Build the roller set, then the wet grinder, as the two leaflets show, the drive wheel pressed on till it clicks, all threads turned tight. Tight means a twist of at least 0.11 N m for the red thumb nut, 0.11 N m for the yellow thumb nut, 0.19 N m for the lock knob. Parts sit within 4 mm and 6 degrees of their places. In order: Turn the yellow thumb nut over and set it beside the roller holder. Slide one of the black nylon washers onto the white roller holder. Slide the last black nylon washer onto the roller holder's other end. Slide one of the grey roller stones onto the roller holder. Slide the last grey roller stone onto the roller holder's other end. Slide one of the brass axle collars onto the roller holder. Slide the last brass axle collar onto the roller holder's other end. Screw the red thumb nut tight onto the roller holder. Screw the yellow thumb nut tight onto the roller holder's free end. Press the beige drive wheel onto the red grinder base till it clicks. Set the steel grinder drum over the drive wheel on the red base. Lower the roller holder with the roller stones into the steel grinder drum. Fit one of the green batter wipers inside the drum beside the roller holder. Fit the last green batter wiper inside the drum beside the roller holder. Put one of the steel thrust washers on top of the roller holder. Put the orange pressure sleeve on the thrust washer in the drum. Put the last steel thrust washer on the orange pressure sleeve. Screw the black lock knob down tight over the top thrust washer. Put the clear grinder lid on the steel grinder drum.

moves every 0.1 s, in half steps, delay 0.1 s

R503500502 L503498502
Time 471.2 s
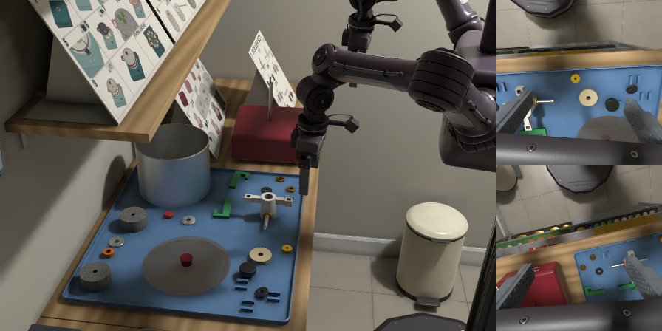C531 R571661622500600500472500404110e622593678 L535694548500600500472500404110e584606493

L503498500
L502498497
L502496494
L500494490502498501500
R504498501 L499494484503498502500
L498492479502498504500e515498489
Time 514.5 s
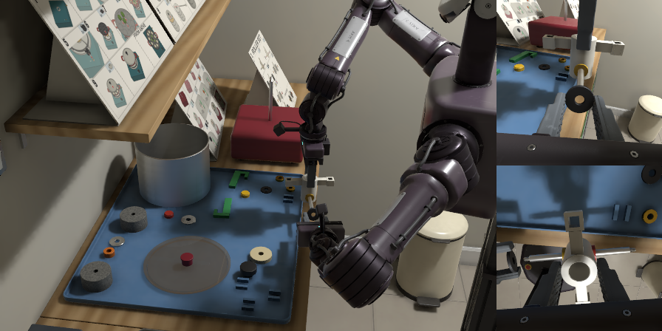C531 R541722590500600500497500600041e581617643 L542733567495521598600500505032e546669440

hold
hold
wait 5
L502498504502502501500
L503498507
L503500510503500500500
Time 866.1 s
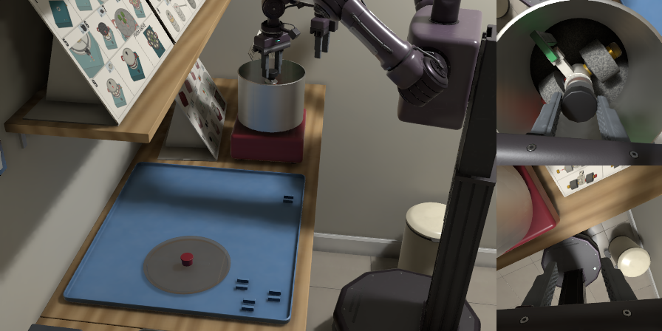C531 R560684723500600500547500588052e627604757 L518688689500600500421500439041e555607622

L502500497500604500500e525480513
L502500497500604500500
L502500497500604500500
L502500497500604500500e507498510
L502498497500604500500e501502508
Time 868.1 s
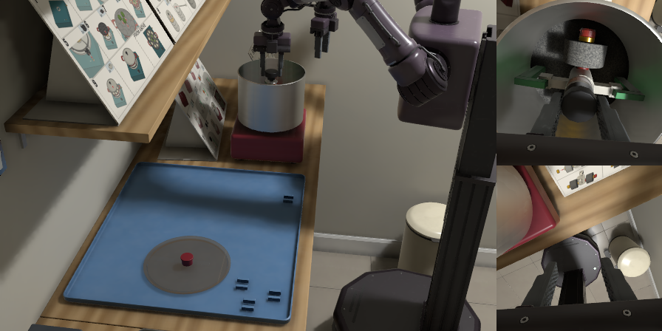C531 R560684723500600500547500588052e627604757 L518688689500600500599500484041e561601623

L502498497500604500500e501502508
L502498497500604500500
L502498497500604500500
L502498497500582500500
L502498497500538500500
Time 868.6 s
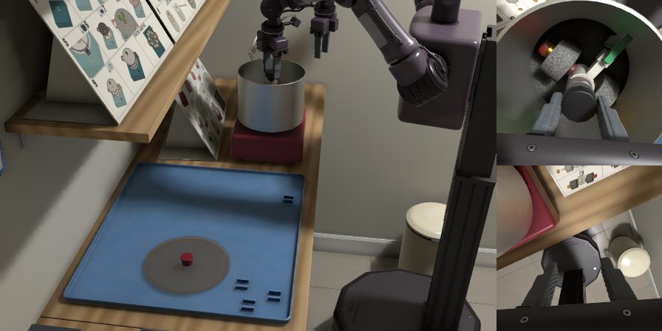C531 R560684723500600500547500588052e627604757 L518688689500600500540500408041e564599624

L502498497500510500500
hold
hold
L502498497500498500510
L502498497500498500509
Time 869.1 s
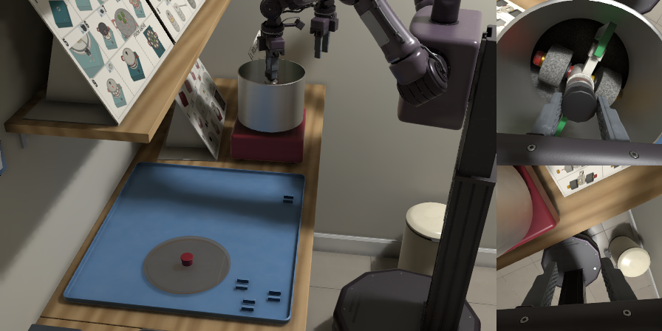C531 R560684723500600500547500588052e627604757 L518688689500600500524500403041e565598624

hold
hold
hold
hold
L500500497500476500500
L502500497500434500500
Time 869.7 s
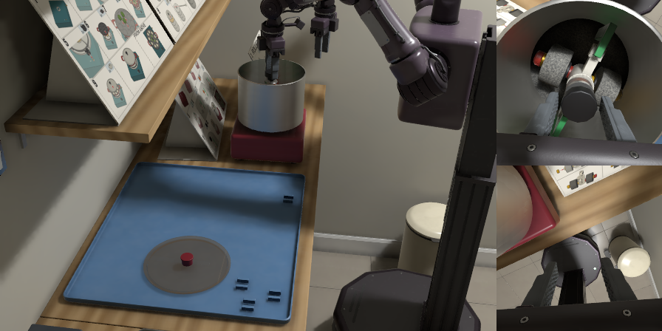C531 R560684723500600500547500588052e627604757 L518688689500600500524500403050e565598624

L502498497500406500500
L501498496500396500500
L502500497500394500500
L502500497500396500500
L501498498500396500500
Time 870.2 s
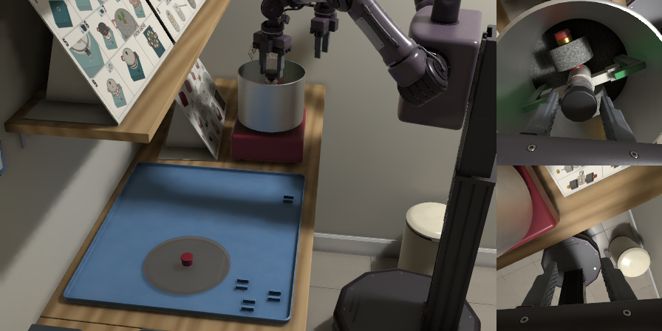C531 R560684723500600500547500588052e627604757 L518689689500600500588500453050e559603623

L502498497500394500500
L502498497500394500500
L501500496500396500500e488516504
L501500496499396502500e497506505
L504498498499396502500e500504507
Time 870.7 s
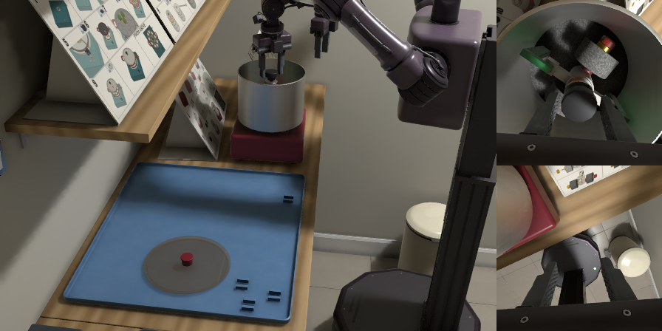C531 R560684723500600500547500588052e627604757 L518688689501600500587499550050e554608622

L504498498500396500500e498504506
L502500497500396500500e499504504
L501500496500394500500e501502506
L501500496500394500500e501502506
L502498497500396500500e499504504
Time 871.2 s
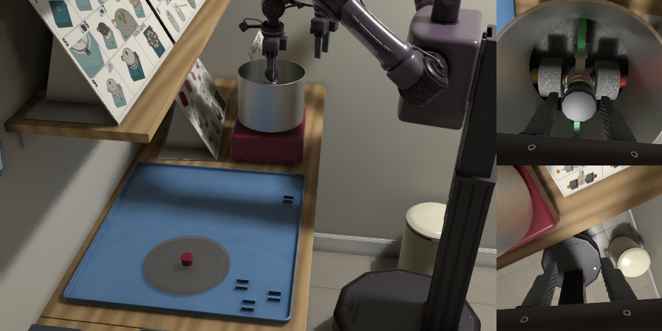C531 R560684723500600500547500588052e627604757 L518689689500600500515500599050e554608622

L504498498500396500500e498504506
L502498497500394500500e501502506
L502500497499394502500e501502506
L502500497499396502500e500504507
L501498498500396500500e500504507
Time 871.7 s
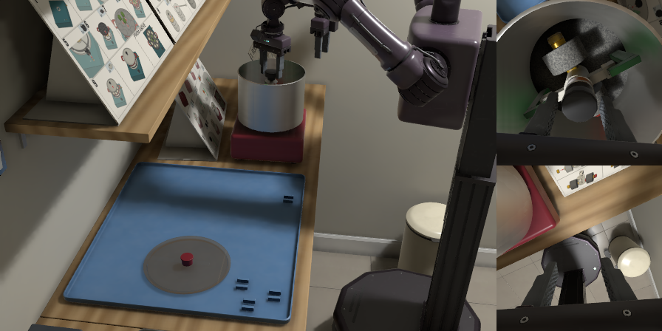C531 R560684723500600500547500588052e627604757 L518688689500600500418500557050e554608622

L500498497500394500500e501504506
L502498497500394500500e499504504
L502500497500394500500e499504504
L502500497500394500500e499504504
L502498497500420500496
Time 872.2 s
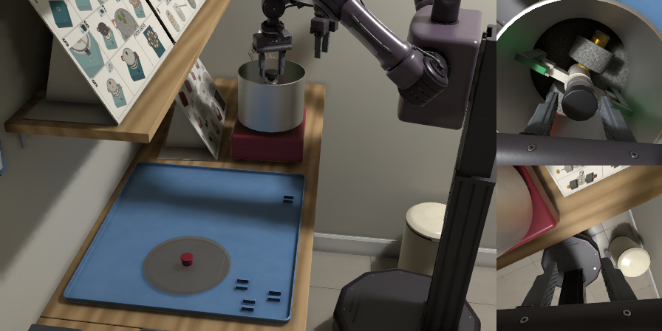C531 R560684723500600500547500588052e627604757 L518688689500600500408500461050e554608622

L502498497500462500500
hold
hold
hold
L502498497502500501496
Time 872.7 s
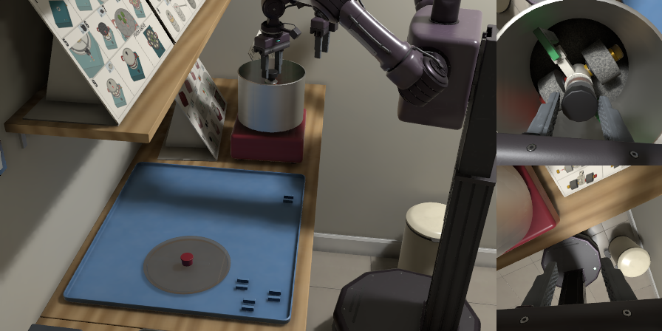C531 R560684723500600500547500588052e627604757 L518688689500600499428500431046e553609622

hold
L502498497500500500496
hold
hold
L502498497500524500500
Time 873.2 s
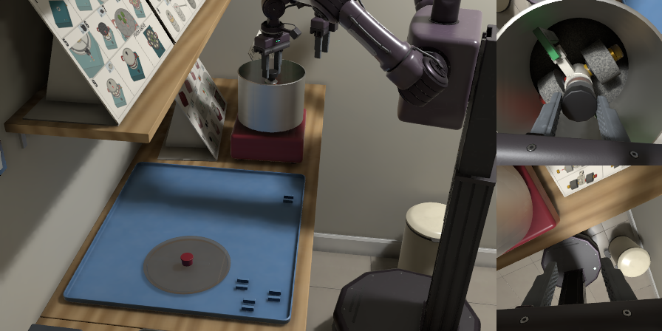C531 R560684723500600500547500588052e627604757 L518688689500600500428500430041e553609622

L502500497500568500496e516486509
L502500497500596500500
L502500497500602500500
L502500497500604500500
L502500497500604500500
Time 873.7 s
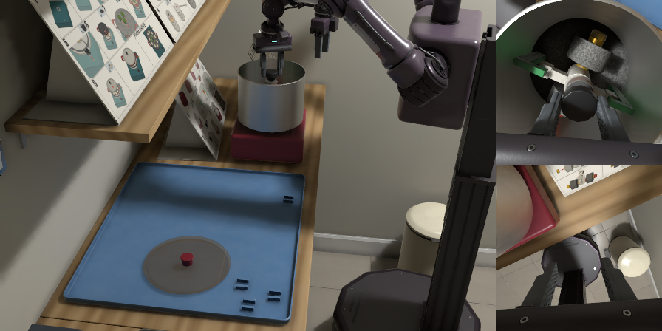C531 R560684723500600500547500588052e627604757 L518688689500600500401500486041e557605622

L502500497500604500500
L502498497500604500500e510494507
L502498497500604500500e500504507
L502498497500604500500e500504507
L502498497500604500500e500504507
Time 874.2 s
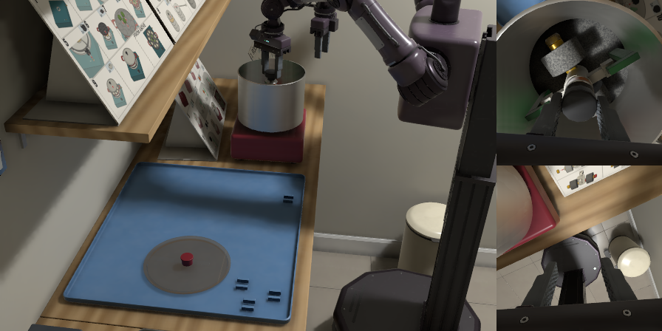C531 R560684723500600500547500588052e627604757 L518689689500600500428500569041e560602623

L502498497500604500500e500502507
L502498497500604500500e500502507
L502498497500606500500e500504507
L502498497500606500500e500504507
L502498497500604500500e499504509
